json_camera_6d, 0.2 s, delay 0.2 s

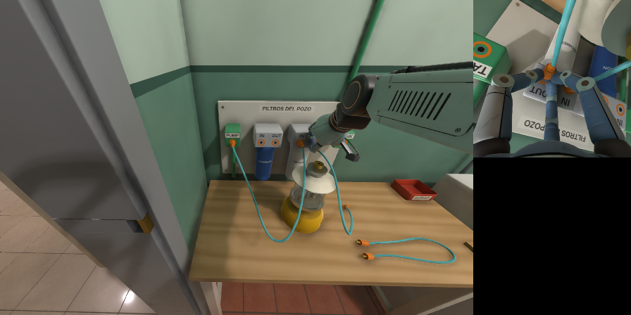R 263 -48 536, 4 26 97, -100 -5 6, 8, tips 0 -22 145, 7 2 145, -7 3 145. Base. Camera 523, 0 -82 -57
{"arm": {"position": [0.263, -0.048, 0.536], "rotation": [-0.068, 0.965, -0.253, -0.997, -0.055, 0.059], "gripper": 0.008, "thumb": [0.000, -0.022, 0.145], "index": [0.007, 0.002, 0.145], "middle": [-0.007, 0.003, 0.145]}, "base": [0.000, 0.000, 0.000]}

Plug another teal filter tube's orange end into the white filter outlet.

{"arm": {"position": [0.262, -0.050, 0.540], "rotation": [-0.067, 0.965, -0.254, -0.997, -0.054, 0.058], "gripper": 0.008, "thumb": [0.000, -0.014, 0.142], "index": [0.000, -0.006, 0.139], "middle": [-0.012, 0.013, 0.149]}, "base": [0.000, 0.000, 0.000]}
